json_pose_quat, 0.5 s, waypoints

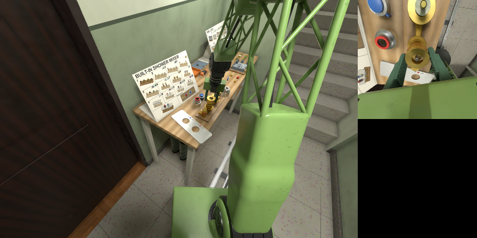R 650 21 92, 0 0 -100, -22 -97 0, 50. Camera 18 197 641, 66 2 -76, 3 -100 0
{"arm": {"position": [0.650, 0.021, 0.092], "rotation": [0.000, -0.994, 0.112, 0.002], "gripper": 0.050}}

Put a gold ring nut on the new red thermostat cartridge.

{"arm": {"position": [0.650, 0.021, 0.080], "gripper": 0.040}}
